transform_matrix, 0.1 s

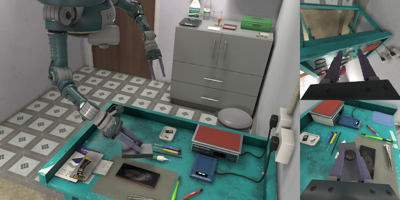R 414 -322 791, 78 18 -60, 23 -97 0, 27. L 328 151 857, 49 -55 -68, 87 31 37, 42. Camera 718 -1079 1497, -28 80 -52, 93 35 4
right matrix: 0.584 0.225 0.780 0.414 0.134 -0.974 0.181 -0.322 0.801 -0.001 -0.599 0.791; gripper: 0.027
left matrix: -0.008 0.874 0.486 0.328 0.776 0.312 -0.548 0.151 -0.630 0.373 -0.681 0.857; gripper: 0.042

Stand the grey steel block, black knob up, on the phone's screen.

right matrix: 0.598 0.062 0.799 0.425 0.036 -0.998 0.050 -0.349 0.801 -0.001 -0.599 0.793; gripper: 0.000
left matrix: 0.375 0.753 0.541 0.330 0.835 -0.022 -0.550 0.150 -0.402 0.658 -0.637 0.857
